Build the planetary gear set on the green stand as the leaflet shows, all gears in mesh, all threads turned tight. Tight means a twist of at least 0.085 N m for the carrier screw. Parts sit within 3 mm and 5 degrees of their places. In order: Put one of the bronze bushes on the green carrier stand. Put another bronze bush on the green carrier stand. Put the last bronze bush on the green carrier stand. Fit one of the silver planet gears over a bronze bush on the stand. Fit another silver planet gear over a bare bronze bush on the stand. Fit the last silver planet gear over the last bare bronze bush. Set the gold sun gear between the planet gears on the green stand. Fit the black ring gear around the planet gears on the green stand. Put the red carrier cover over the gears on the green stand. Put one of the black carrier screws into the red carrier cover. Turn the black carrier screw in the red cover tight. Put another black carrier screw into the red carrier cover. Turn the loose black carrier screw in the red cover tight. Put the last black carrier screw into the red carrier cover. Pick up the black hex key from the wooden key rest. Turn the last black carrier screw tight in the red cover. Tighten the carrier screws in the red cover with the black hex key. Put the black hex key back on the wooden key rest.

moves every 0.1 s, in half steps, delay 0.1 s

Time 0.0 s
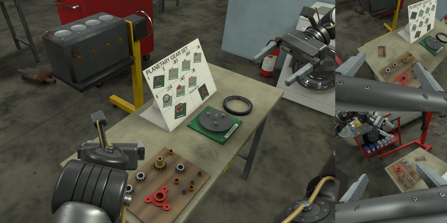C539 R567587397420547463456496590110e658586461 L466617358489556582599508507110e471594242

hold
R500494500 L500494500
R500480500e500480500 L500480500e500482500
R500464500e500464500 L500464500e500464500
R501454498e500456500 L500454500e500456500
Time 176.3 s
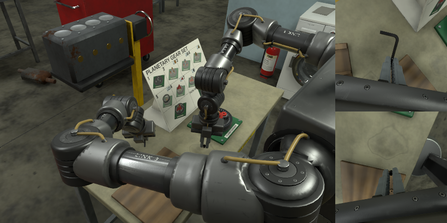C539 R536681418500600500599500484009e564581463 L479680426514587548599487495005e454602335

R537492569500464500500 L553482514531520496500
R536494570500462500500 L554482516531520496500
R536496570500462500500 L555484513531520496500
R536496570501462499500 L555482513531518496500
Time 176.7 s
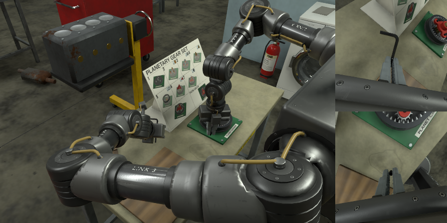C539 R543679431500600500600500508009e577577473 L489677428523575562597487480005e453609328

R535494568501464499500e558480531 L553480511530518494500
R537496569500464500500e562478530 L553482511529520496500
R536496570500462500500e562484527 L555482513531520496500
R536496570500462500500e568494528 L556480511531520496500
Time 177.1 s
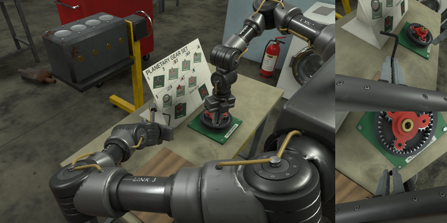C539 R550679446500600500594500535009e590574480 L501673431534559573593491464005e455616324

R537496571500462500500e572504526 L552482510529518496500
R537496571501462501500e571508522 L545484508524514497500
R537504569501468501500 L532490506517510498500
R535514566500478500500e555520513 L515494502
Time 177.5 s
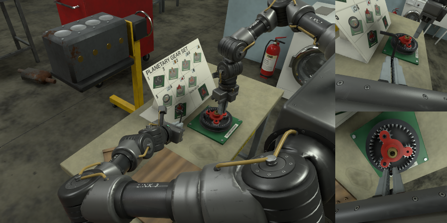C539 R559678464500600500578500563009e605574486 L513669434547540579586499449005e457623323

R526524550501488499500e542532511 L503498500
R514534525e518534505
R503528506e499518501
R497512500e497506503
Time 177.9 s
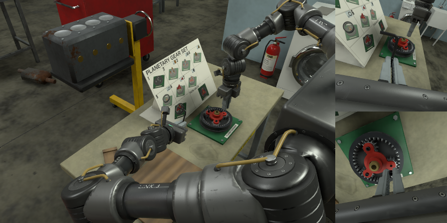C539 R565683474500600500570500571009e613579488 L515668434549537579585500447005e458624323

R499502499500500500500
R501500499
hold
R500504500
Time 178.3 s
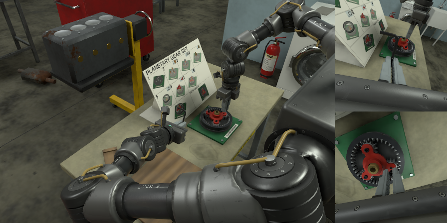C539 R565684474500600500570500571009e613580488 L515669434549537579585500447005e458624323

R499510501
R499514501
R500512500
R501510499
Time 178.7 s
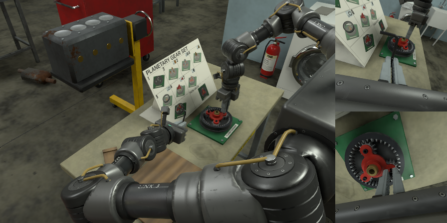C539 R565686474500600500570500571009e613582488 L515669434549538579585500447005e458624323

R501510499
R500508500
hold
R499502501500524500500
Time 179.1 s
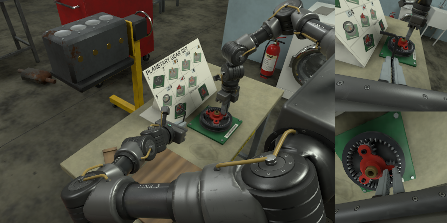C539 R565688474500600500570500571009e612583488 L515668434549538579585500447005e458624323

R499502501500568500500
R499502501500598500500
R499502501500608500500e506514500
R499502501500612500500
